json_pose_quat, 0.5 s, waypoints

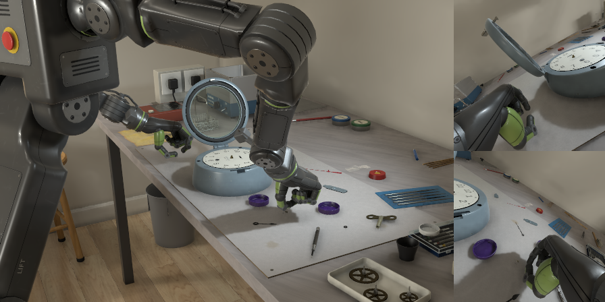R 329 -390 21, 10 20 -97, 97 -26 4, 0, tips 17 39 107, 19 51 108, 6 44 68, -10 41 61, -22 40 55. L 449 44 26, 16 -34 -93, -83 47 -31, 3, tips 17 -34 107, 18 -60 107, 6 -43 74, -10 -40 66, -21 -39 59. Base. Camera -638 -989 554, 74 59 -33, 61 -79 -4
{"right": {"position": [0.329, -0.390, 0.021], "rotation": [0.051, -0.786, -0.608, -0.101], "gripper": 0.000, "thumb": [0.017, 0.039, 0.107], "index": [0.019, 0.051, 0.108], "middle": [0.006, 0.044, 0.068], "ring": [-0.010, 0.041, 0.061], "little": [-0.022, 0.040, 0.055]}, "left": {"position": [0.449, 0.044, 0.026], "rotation": [0.015, 0.479, -0.857, 0.189], "gripper": 0.003, "thumb": [0.017, -0.034, 0.107], "index": [0.018, -0.060, 0.107], "middle": [0.006, -0.043, 0.074], "ring": [-0.010, -0.040, 0.066], "little": [-0.021, -0.039, 0.059]}, "base": [0.000, 0.000, 0.000]}

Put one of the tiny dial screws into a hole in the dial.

{"right": {"position": [0.348, -0.350, 0.049], "rotation": [0.010, -0.675, -0.736, -0.057], "thumb": [0.018, 0.042, 0.105], "index": [0.020, 0.049, 0.107], "middle": [0.006, 0.044, 0.069], "little": [-0.021, 0.040, 0.056]}, "left": {"position": [0.449, 0.045, 0.026], "middle": [0.006, -0.043, 0.073]}}
